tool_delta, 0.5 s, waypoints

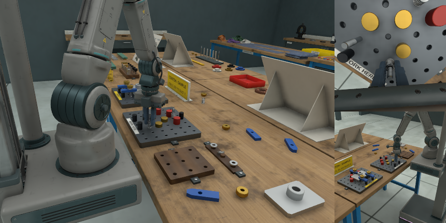R -57 410 870, 0 100 0, 93 0 -37, 17. Base. Camera 460, 1 39 92, 100 -3 0

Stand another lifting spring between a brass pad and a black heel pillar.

R500500500500500500515 B500500500
